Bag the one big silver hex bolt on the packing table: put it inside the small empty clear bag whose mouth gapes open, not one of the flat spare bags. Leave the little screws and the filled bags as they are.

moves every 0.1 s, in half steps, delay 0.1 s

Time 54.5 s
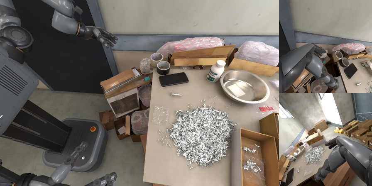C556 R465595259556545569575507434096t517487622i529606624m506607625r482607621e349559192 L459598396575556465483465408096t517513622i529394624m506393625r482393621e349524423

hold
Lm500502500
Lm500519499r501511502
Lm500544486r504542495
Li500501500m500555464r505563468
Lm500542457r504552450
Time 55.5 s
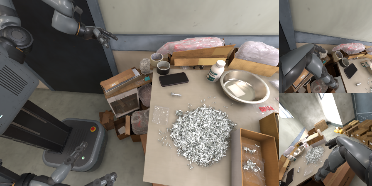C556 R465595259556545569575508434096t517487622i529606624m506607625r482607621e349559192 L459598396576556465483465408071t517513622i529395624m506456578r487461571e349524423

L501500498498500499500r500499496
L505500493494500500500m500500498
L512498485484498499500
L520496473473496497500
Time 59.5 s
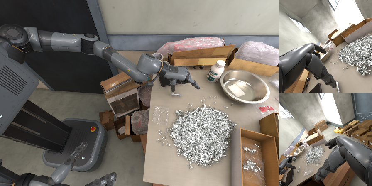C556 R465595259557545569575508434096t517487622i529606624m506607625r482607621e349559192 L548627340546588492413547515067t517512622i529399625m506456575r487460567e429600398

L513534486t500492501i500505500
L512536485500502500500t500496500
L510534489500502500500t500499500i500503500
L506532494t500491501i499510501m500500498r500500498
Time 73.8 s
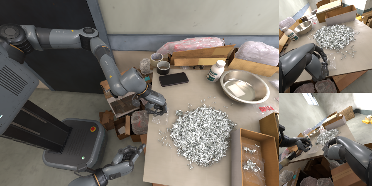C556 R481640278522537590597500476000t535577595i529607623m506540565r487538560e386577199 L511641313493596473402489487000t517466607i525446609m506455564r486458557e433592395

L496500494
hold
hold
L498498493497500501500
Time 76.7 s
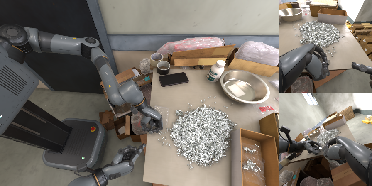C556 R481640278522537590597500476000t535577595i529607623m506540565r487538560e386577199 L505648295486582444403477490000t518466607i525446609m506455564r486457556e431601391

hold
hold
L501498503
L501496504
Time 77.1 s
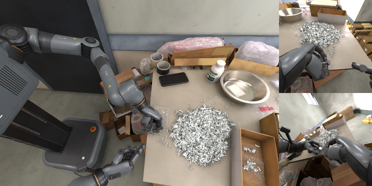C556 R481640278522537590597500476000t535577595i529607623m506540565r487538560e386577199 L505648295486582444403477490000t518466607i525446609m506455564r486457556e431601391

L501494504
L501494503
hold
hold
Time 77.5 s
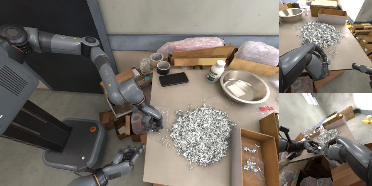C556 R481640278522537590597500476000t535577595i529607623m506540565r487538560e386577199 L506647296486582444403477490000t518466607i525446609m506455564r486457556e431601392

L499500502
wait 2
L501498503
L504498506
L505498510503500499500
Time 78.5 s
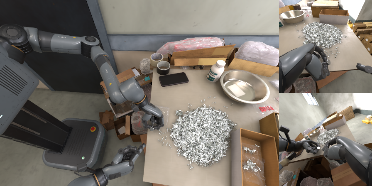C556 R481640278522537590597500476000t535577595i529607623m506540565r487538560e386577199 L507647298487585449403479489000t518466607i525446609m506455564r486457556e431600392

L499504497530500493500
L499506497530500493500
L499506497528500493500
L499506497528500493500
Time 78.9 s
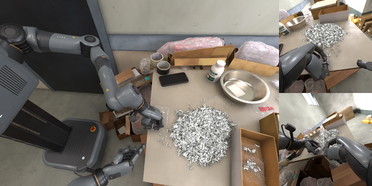C556 R481640278522537590597500476000t535577595i529607623m506540565r487538560e386577199 L507649299492595470402487485000t518466607i525446609m506455564r486457556e434596385

L499506502528500493500
L498506506521500495500
L500506511514500496500
L500504511507500498500
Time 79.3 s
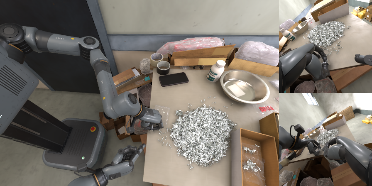C556 R481640278522537590597500476000t535577595i529607623m506540565r487538560e386577199 L507650300497599487402495483000t518466607i525446609m506455564r486457556e435594380

L500502511
hold
hold
hold
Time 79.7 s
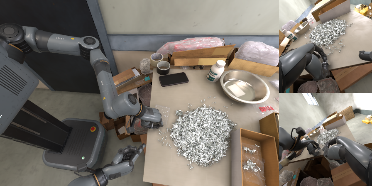C556 R481640278522537590597500476000t535577595i529607623m506540565r487538560e386577199 L507651302497599489402495483000t518466607i525446609m506455564r486457556e435594381

L503498503
L504498506
L509498510503500499500
L512500515504500499500
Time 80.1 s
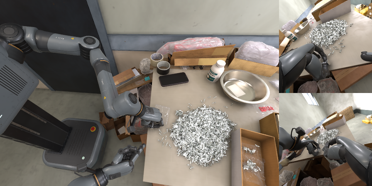C556 R481640278522537590597500476000t535577595i529607623m506540565r487538560e386577199 L508651303497599490402496483000t518466607i525446609m506455564r486457556e435594381

L516500516507500498500
L517502517507500498500
L514502515509500499500
L510504514510500497500t501493498
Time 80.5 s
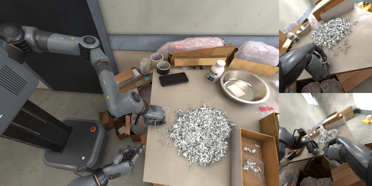C556 R481640278522537590597500476000t535577595i529607623m506540565r487538560e386577199 L511651306498600494401497483000t518466607i525446609m506455564r486457556e436594381

L509504510510500497500
L505504504507500498500
L502502501505500498500e504492495
hold
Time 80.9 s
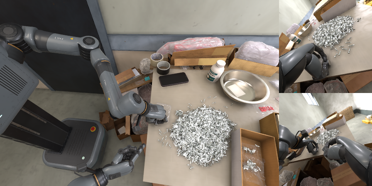C556 R480640278522537590597500476000t535577595i529607623m506540565r487538560e386577199 L513652308500600500401501483000t517465607i525447609m506455564r486457556e436593379

hold
hold
L502502501495500502500
R500500500 L503500499490500503500
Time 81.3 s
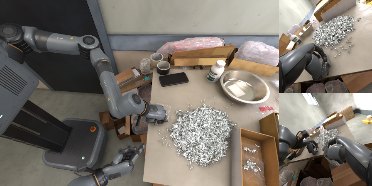C556 R480640278522537590597500476000t535577595i529607623m506540565r487538560e386577199 L513651308500600499401500483000t517465607i525446609m506455564r486457556e436592379

L505498498490500503500
L510498497493500502500
L512498496
L510500495503500499500
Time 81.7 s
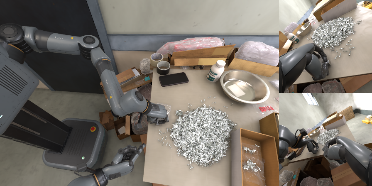C556 R480640278522537590597500476000t535577595i529607623m506540565r487538560e386577199 L515651307499600494401498483000t517465607i525446609m506455564r486457556e436593379

L506500496507500498500
L503500497510500497500
L501500498507500498500
hold
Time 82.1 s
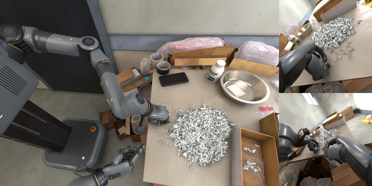C556 R480640278522537590597500476000t535577595i529607623m506540565r487538560e386577199 L516651306500600499401500483000t517465607i525446609m506455564r486457556e437592377

hold
hold
Lt501496498i500505497
Lt500499499i500502499
Lt500501500i500499500
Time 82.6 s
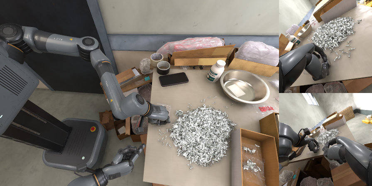C556 R480640278522537590597500476000t535577595i529607623m506540565r487538560e386577199 L516651306500600500401500483000t517465607i525446609m506455564r486457556e437592376

Lt500501500i500498500
Lt500502500i500498500
Lt500503500i500497500
Lt501506501i501493500m500500502r500501502
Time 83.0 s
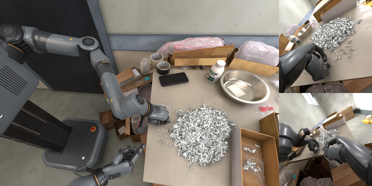C556 R480640278522537590597500476000t535577595i529607623m506540565r487538560e386577199 L516651306500600500401500483001t516467607i525444609m506455564r486457556e437592376

Lt501510500i501488500m500501505r500501505
L500500500t501513501i502484500m500502507r500501505
Lt500509501m500501507r500501505
Lt500505500m500500506r500501505
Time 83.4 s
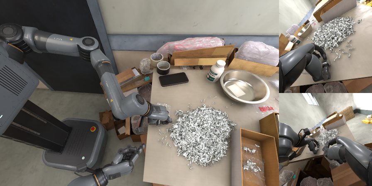C556 R480640278522537590597500476000t535577595i529607623m506540565r487538560e386577199 L516651306500600500401500483019t517479608i526430609m506457570r487458561e437592376

Lr500501504
Lr500501503
Lm500500501r500501502
hold
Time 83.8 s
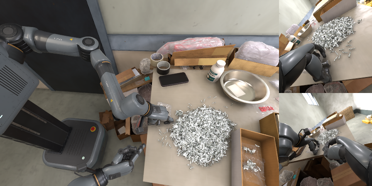C556 R480640278522537590597500476000t535577595i529607623m506540565r487538560e386577199 L516652306500600500401500483024t517481608i526426609m506456575r487460566e437592376

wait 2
L500496500
L500488500
L502476505
L504468514
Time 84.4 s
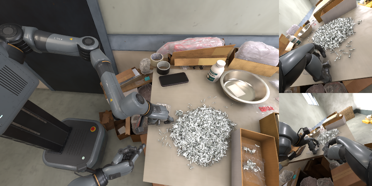C556 R480640278522537590597500476000t535577595i529607623m506540565r487538560e386577199 L516649307500600500401500483024t517481608i526426609m506456575r487460567e437591377

R504498506496500501500 L505464527496502501500
R510496514490500503500 L510466539491506501500
R518496527483500505500 L514480551484512503500
R525496536477500505500 L518494557477518505500e483494573
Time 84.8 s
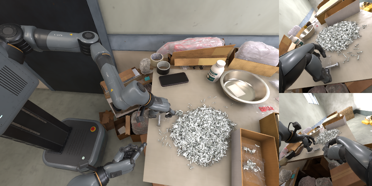C556 R482639280521542588597500476000t535577595i529607623m506540565r487538560e387576200 L517643313500600495401499486024t517481608i526426609m506456575r487460567e437589383

R532494543470500507500 L519502560475522506500
R535492546468500508500 L519504560473522505500
R534494548468500508500e559456548 L518508559471522505500
R533496545468502506500e554458551 L519508560473520503500
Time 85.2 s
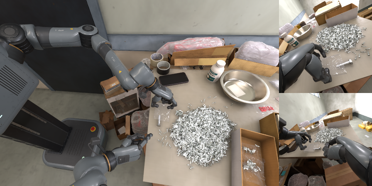C556 R489639289518560578597500477000t535577595i529607623m506540565r487538560e397571206 L521643325493597477400494503024t517481608i526426609m506456575r487460567e433589397

R527500543470502507500e551464554 L518512553478516501500
R522506540472500507500e544474551 L515514543485510501500
R515510535477500505500e537484547 L508514530491506501500
R508514530482500504500e527494537 L504510518
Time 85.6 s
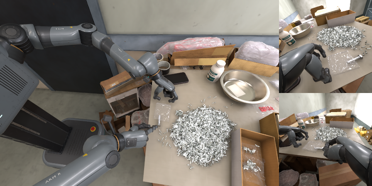C556 R495640298515576563597500476000t535577595i529607623m506540565r487538560e408563217 L525646335489593464401494514024t517481608i526426609m506456575r487460567e430590404

R505512523486500504500 L501506509
R504508514491500501500
hold
L499500497
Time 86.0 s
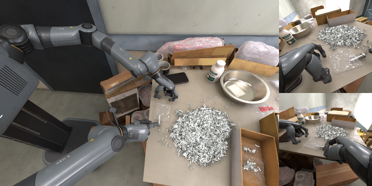C556 R496643301514582556597500476000t535577595i529607623m506540565r487538560e412562223 L525647337489592464401494515024t517481608i526426609m506456575r487460567e429591405

hold
hold
R501502503 L498504499500498500500
R503506503 L496508499
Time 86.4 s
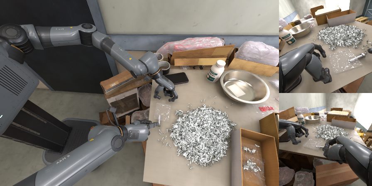C556 R496643302514582556597500476000t535577595i529607623m506540565r487538560e413563224 L525647336489592464401494515024t517481608i526426609m506456575r487460567e429591405

R505510504 L494514498500496500500
R508512503 L493516495500494500500
R508510503 L494516494500494500500
R503508503 L496512494
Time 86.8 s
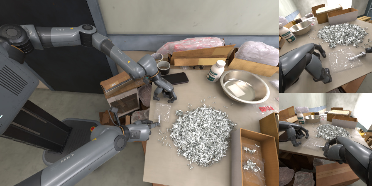C556 R497645302514582556597500476000t535577595i529607623m506540565r487538560e414564225 L524650335490593463401494511024t517481608i526426609m506456575r487460567e428593405

R501504503 L498508495
L498504495
hold
hold
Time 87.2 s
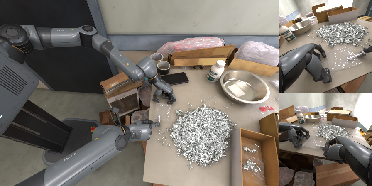C556 R497646303514582556597500476000t535577595i529607623m506540565r487538560e414565225 L523652334490593463401494511024t517481608i526426609m506456575r487460567e428593405

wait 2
R500504500
R500506500
R500508500
R500508500
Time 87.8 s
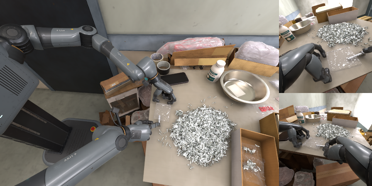C556 R498647303514582556597500476000t535577595i529607623m506540565r487538560e414565226 L523652334490593463401494511024t517481608i526426609m506456575r487460567e428593405

R498510499
R498510499i500503498
R500510500i500503498
R500498500i500503497
